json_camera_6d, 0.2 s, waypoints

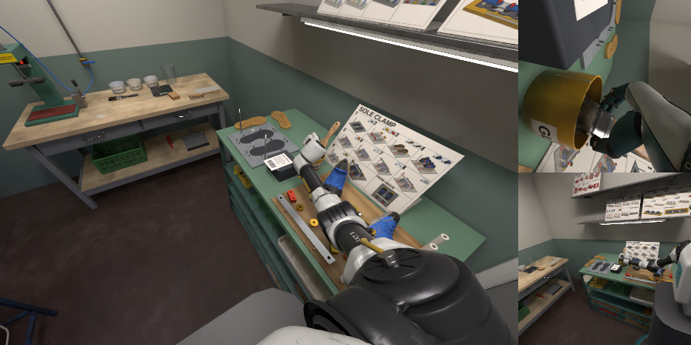R 286 -116 921, 72 10 69, -49 -63 60, 45, tips 15 16 124, 24 76 125, 7 76 125, -10 43 56, -22 42 51. Base. Head -30 45. Camera 670, 0 -70 -71
{"arm": {"position": [0.286, -0.116, 0.921], "rotation": [-0.494, 0.772, 0.401, -0.492, -0.628, 0.602], "gripper": 0.045, "thumb": [0.015, 0.016, 0.124], "index": [0.024, 0.076, 0.125], "middle": [0.007, 0.076, 0.125], "ring": [-0.010, 0.043, 0.056], "little": [-0.022, 0.042, 0.051]}, "base": [0.000, 0.000, 0.000], "head": [-0.524, 0.785]}

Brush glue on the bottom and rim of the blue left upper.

{"arm": {"position": [0.287, -0.117, 0.922], "rotation": [-0.494, 0.771, 0.402, -0.493, -0.629, 0.601], "gripper": 0.030, "thumb": [0.017, 0.047, 0.116], "index": [0.022, 0.060, 0.122], "middle": [0.006, 0.061, 0.121], "ring": [-0.011, 0.042, 0.057], "little": [-0.021, 0.041, 0.051]}, "base": [0.000, 0.000, 0.000], "head": [-0.522, 0.784]}
